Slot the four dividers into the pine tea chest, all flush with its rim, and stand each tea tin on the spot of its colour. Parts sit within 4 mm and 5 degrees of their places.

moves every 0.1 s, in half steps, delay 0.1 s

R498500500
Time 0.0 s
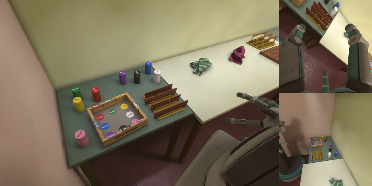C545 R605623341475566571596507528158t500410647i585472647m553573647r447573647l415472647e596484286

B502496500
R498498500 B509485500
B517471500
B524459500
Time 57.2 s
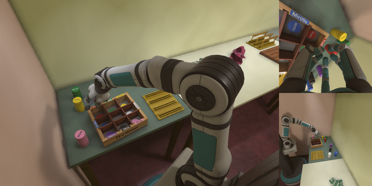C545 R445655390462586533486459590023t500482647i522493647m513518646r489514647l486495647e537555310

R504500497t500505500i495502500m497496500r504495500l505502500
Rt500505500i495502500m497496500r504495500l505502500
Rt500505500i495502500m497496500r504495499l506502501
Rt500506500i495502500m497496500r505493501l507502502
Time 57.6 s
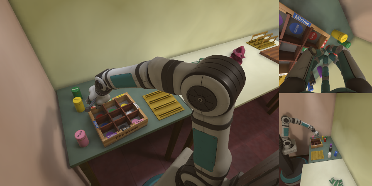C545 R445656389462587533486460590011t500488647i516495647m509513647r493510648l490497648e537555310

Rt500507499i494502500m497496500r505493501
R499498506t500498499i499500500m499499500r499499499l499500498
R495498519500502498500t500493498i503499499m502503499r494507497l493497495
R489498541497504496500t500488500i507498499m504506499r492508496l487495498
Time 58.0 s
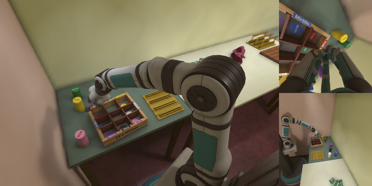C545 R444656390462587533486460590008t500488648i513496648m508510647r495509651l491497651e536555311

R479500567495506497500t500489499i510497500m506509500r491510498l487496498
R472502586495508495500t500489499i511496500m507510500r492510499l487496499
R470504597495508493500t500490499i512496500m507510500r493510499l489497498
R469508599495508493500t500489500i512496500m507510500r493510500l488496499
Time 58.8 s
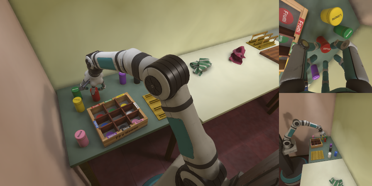C545 R433660422473592529492468594056t500464647i534489646m521529646r479529647l466489647e517570334

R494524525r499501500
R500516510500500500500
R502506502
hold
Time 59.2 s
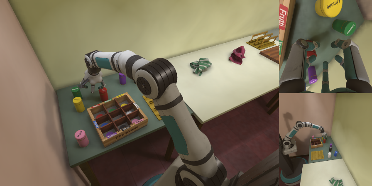C545 R431665429475593528493470595060t500462647i536488647m522531646r478531647l464488646e513576340

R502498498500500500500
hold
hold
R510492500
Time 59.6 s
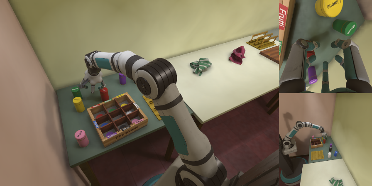C545 R431666429475593528493470595060t500462647i536488647m522531646r477531647l464488646e513576340

R520488499500502500500
R540486497500504500500
R557490498500506500500
R559498498500508500500
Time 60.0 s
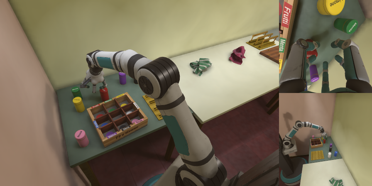C545 R437664429475593528494470595060t500462647i536488647m522531646r477531647l464488646e517572338

R550504497500506500500
R532508498500504500500
R518508501
R508504499
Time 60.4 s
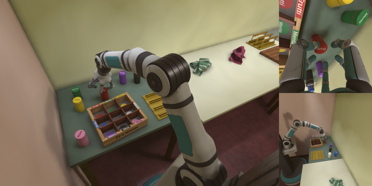C545 R445665429476593529498470595060t500462647i536488646m522531646r477531647l464488646e520570337

hold
hold
R502498500
R502502500
R502516500
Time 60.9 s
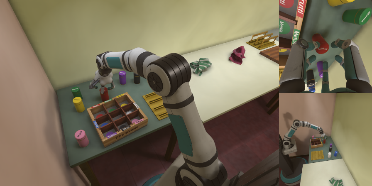C545 R446666429476593529498470595060t500462647i536488647m522531646r477531647l464488646e521570337

R502530500
R502538500
R502538500
R502528500
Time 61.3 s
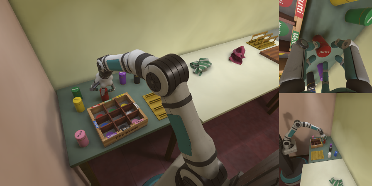C545 R446671429477593529498470595060t500462647i536488647m522531646r477531647l464488646e519571338

R502518500t500502500i499500500m499499500r502498500l501500500
R502512500t500505500i495501500m498496500r503495500l504501500
R502510500t500505500
Rt500505500i496502500m498496500r503495500l504501500
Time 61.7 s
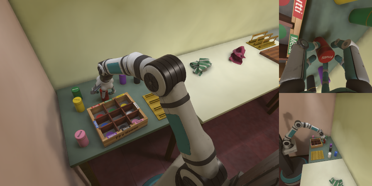C545 R446677429476593529498470595055t500465647i534489647m521529646r479528647l465489646e518573340

Rt500505500i495502500m497496500r504495500l504502500
Rt500501500m500501500l504502500
Ri495502500r501500499l504502500
Rt500502499i498501499m498498499r502497498l501500499
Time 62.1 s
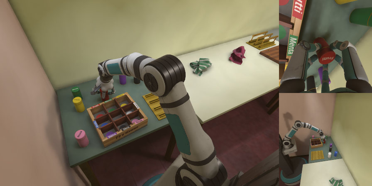C545 R446677429476593529498470595051t500467647i531490647m521529647r481526648l469490647e518573340

R502486500t500508497i491503496m493490496r507491495l507502497
R502468498t500513495i484505492m489484493r511484492l515504493
R500438490t500516493i479507490m488482491r514481490l520506491
R500418478500498500500m489484492r514483490l519507491
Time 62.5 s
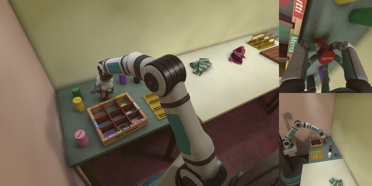C545 R446673428477593529498470595047t500469647i529490646m519527646r481524646l471490646e520571338

R500414455500494500500i481507491
R501426435500492500500
R499446415500490500500l518506492
R498462405500488500500
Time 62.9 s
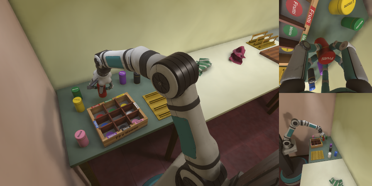C545 R446658420475593528495469595046t500469646i529490646m519526646r482524646l471491646e524565330

R499480401498486500500
R499492403498486500500
R500504417500488500500
R501510435500492500500
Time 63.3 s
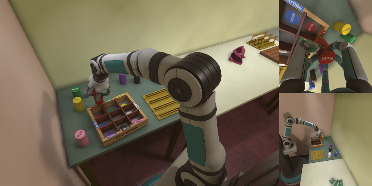C545 R445653399473593526486469594046t500469646i529490646m519526646r482524646l471491646e531558317

R501516461498494500500
R501516482
hold
R502500498
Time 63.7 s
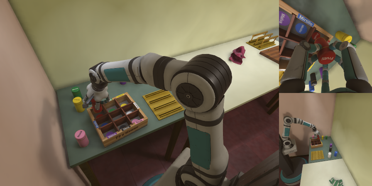C545 R444657389472593524482470594046t500469646i529490646m519526646r482524646l471491646e533557314

R504496499
hold
hold
hold
R502510502497500496500
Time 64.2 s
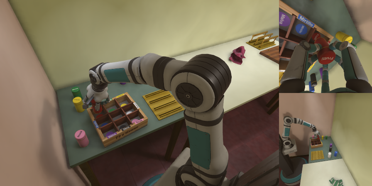C545 R445657389472593524482470594046t500469646i529490646m519526646r482524646l471491646e533557314

R502524502495500493500
R502540502495500495500
R504548499
R504544497
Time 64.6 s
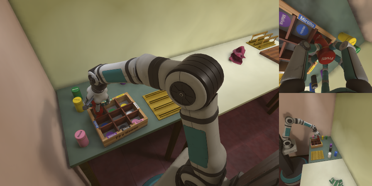C545 R444662390475594522481473594046t500469646i529490646m519526646r482524646l471491646e530558316

R502536500
R502524500
R504518499t500512495i485505494m492488495r510487493l514504494
R502512500t500504498i495502498m497496498r504495498l505501498
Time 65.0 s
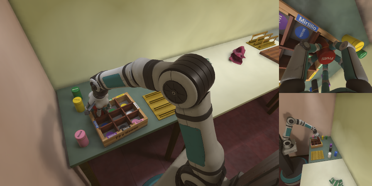C545 R445671389475594522481473594046t500469646i529490646m519526646r482524646l471491646e527560319

R502510500t500499500i501500500m500501500r500501500l499500500
hold
Rt500499500m500501500r500501500l499500500
Ri501500500r500500499
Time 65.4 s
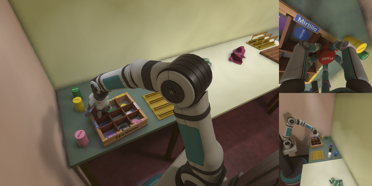C545 R445673389475594522481473594051t500467647i531490647m520529646r481526647l469490646e526560319

Rt500497500i502499500m502501500r498502500l497499500
Rt500495500i505498500m503503500r496505500l495498500
Rm504504500
Ri503499500m502502500r498503500
R502496500r500501500
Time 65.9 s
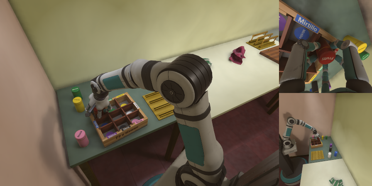C545 R445673389475594522481473594060t500463647i535488647m523532646r477530647l465488646e526560319

R502484500m499499500
R502470502
R500452502m499499500
R493442505
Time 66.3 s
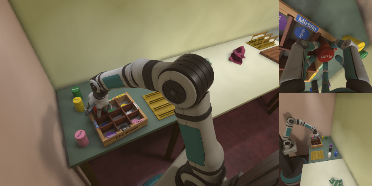C545 R444670389475594522481473594060t500462647i535488647m523531646r478531647l464488646e527559319

R469452518500498502500
R442470530502496502500
R424486540502496502500
R415494545503496504500
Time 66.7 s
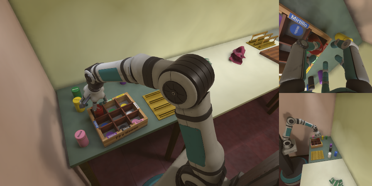C545 R435661394474594522479472594060t500462647i535488647m523531646r478531647l464488646e522562322

R413500548
R417506545503496504500
R431512536
R448518527503498504500
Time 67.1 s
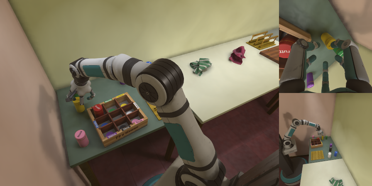C545 R417662404472593522477471593060t500462647i535488647m523531646r478531647l464488646e510572330

R469518518
R487516508
R498508502
hold
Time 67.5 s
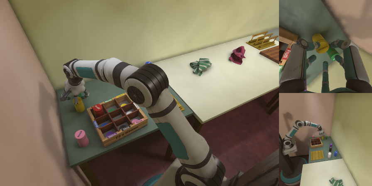C545 R411665407471593523477470593060t500462647i535488647m522531646r478531647l464488646e506576333

hold
hold
R502514500
R502530502
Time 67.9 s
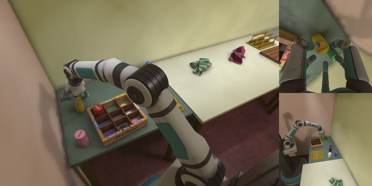C545 R410666407471593523477470593060t500462647i535488647m522531646r478531647l464488646e506576333

R502540502
R502534502
R504526499
R504518499t500502500i498501500m499499500r501498500l501500500
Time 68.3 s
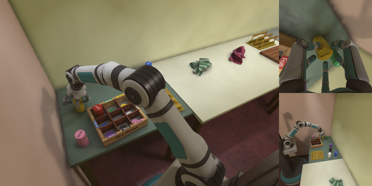C545 R410675407471593523477470593060t500462647i535488647m522531646r478531647l464488646e504579334

R504512499t500505500i495502500m497496500r503496500l504501500
R502508500r503496500
R502504500t500505500i495502500m497496500r503496500l504502500
Rt500505500i495502500m497496500r503496500l504502500
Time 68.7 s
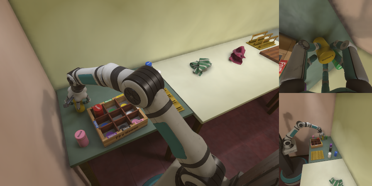C545 R411677407471593523477470593051t500467647i531490647m520528647r480527647l468489646e504579335

Rt500499500i495502500m500501500r503496500l504502500
Rt500503499i496501498m497496498r503496498l503501499
R502496500t500508497i489503495m493490495r507490495l510503496
R502484500t500514494i483505491m488483492r511485491l517505492
R504464499t500515494i481506491m488483492r512483491l519506492
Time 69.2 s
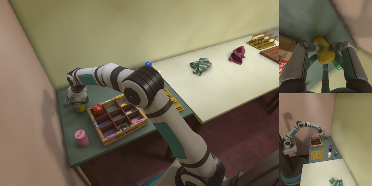C545 R411677407471593523477470593048t500468647i529490646m519527646r482525647l469490646e504579335

R514436502m489485492r512484491l518506491
R531416501500502500500t500514494
R557418502500506500500
R580434502500510500500l518505492
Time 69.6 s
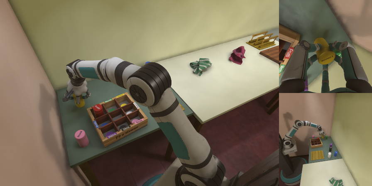C545 R415663407471593524478470593046t500469646i528490646m519526646r482525646l470490646e508575332

R598456505500512500500
R607472506500512500500
R609486505500514500500
R609494505500514500500
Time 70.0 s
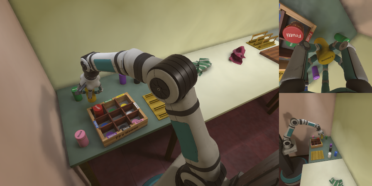C545 R435655408472592526486469594046t500469646i528490646m519526646r482525646l470490646e521565326

R610498503500514498500
R610498503500516498500
R608500503500518500500
R605502506500518500500
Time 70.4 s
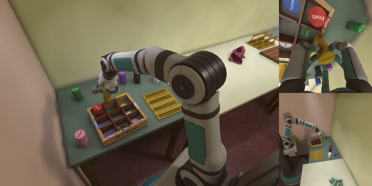C545 R461655409476592530499469595046t500469646i528490646m519526646r482525646l470490646e535557318

R592502504498514498500
R574504503500512498500
R551506501500510500500
R531506501500506500500
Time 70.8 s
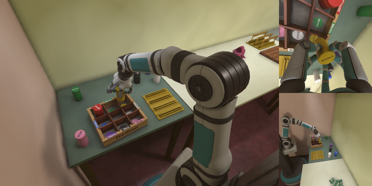C545 R477656410479593531507470595046t500469646i528490646m519525646r482525646l470490646e541555314

R514502500
R506500499
Ri483507492m490486494r511484492l519504492
hold
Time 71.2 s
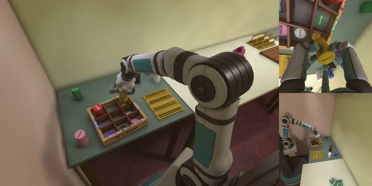C545 R479657410479593531508470595046t500469646i528490646m519526646r482525646l470490646e542555314

R502500500
R500510500497500496500
R498522502493500495500
R498538502
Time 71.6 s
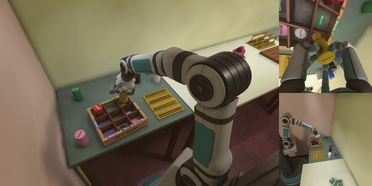C545 R478659411481593530508471595046t500469646i528491646m518526646r482524646l470490646e541555315

R502550500
R504546497
R504536497
R502524500
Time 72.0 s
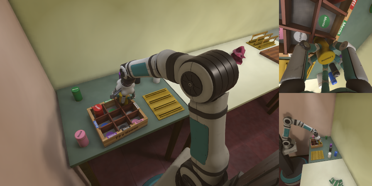C545 R478669411482594529508472596046t500469646i528491646m518526646r482524646l470490646e538557320

R502518500t500511495i487504494m493489495r509488494l514504494
R502514500t500504498i495501498m497496498r503496498l505501498
R502510498t500499500i501500500m500501500r499500500l499500500
Rr500501500
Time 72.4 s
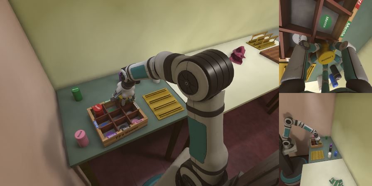C545 R478673411482594528508472596047t500468646i529490646m519526646r481525646l469490646e537558322

Rt500499500i501500500m500501500r500501500
Rm501500500l500499500
Rt500497500i503499500m502502500r498502500l498499500
Rt500496500i504499500m503503500r497503500l496498500
Rm502503500
Ri503499500m501501500r498502500l498500500
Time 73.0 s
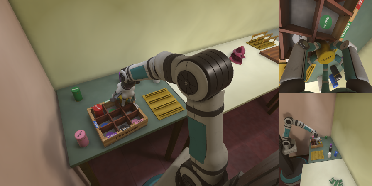C545 R478673411482594529508472596054t500465647i532489646m521529646r479528647l466489646e537558322

R502492500r499502500
R502478500r500501500
R502460502i501500500r500501500
R505440503500502500500
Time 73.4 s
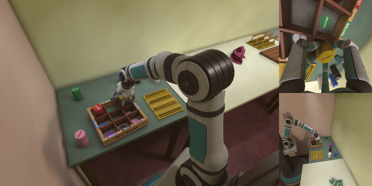C545 R478670411481594529508472596059t500463647i535489646m522530646r478530647l464488646e538557320

R511436518500504500500
R524446546500508502500
R535468573500514500500
R542486588502516500500
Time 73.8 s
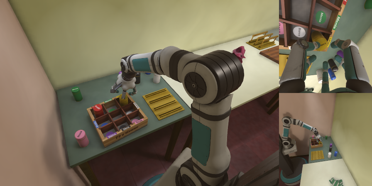C545 R481659415482594529511472595059t500463647i535489646m522530646r478530647l464488646e540556319

R545494596502516500500
R548498597502516502500
R547498595502516502500
R547498593502514500500
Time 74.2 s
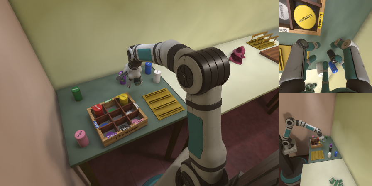C545 R491658438486594532523472593059t500463647i535489646m522530646r478530647l464489646e538562333

R547498595502514500500
R547498595502514500500
R547498595502512500500
R545498596502512502500
